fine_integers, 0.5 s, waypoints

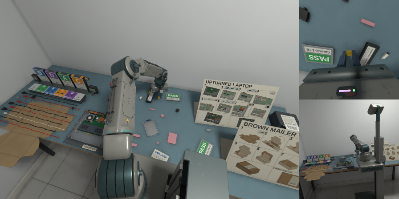R 67 -627 40, 0 -1 -100, 92 40 0, 17. Base. Head -74 49. Camera -56 74 815, 18 -64 -75, -96 -27 0
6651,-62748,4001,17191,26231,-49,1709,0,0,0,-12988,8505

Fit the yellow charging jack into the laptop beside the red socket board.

17166,-47154,6931,8653,30179,38,1120,-1,0,6,-12979,8504
